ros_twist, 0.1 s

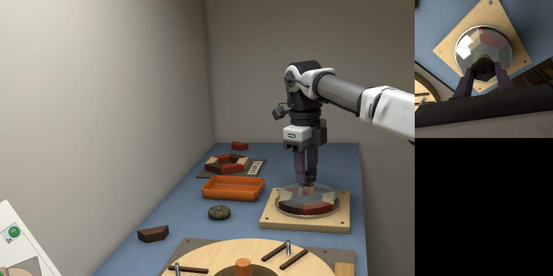R 574 205 95, 0 0 -100, -9 -100 0, 40. Camera 163 1063 467, 60 -75 -27, -79 -60 -9

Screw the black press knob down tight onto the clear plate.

twist: {linear: {x: 0.000, y: -0.001, z: 0.000}, angular: {x: 0.00, y: 0.00, z: -2.01}}
gripper: {position: 0.031}
